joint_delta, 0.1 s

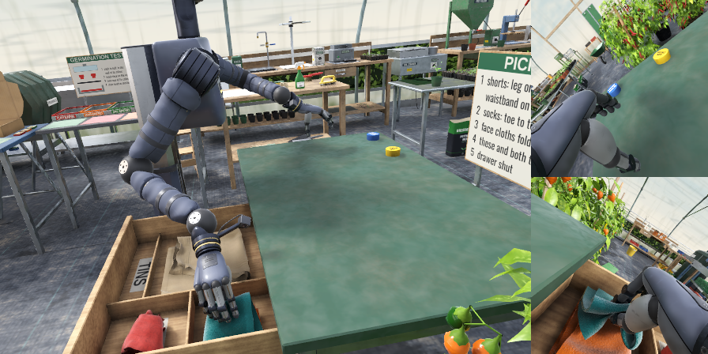R joints -43 -1 50 108 -22 -34 76, 93 -636 766, 18 -38 -91, 1 -92 39, 7, tips 10 30 125, 22 49 125, 4 55 127, -12 50 122, -28 49 109. L joints 55 57 -82 123 11 -66 82, 524 204 908, 26 0 -97, -97 -1 -26, 88, tips 15 5 124, 21 -98 126, 4 -99 126, -13 -99 122, -27 -99 105. Torso joints 730. Base. Camera 139 -1234 1317, 8 92 -38, 99 -13 -9

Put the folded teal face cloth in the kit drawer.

R485508472491503492528493t507522494i499492497m500492496r500497498l500500500 L499500500500498500501500t500499500i500500500m500500500r500500499l500500500 T501 B500500500
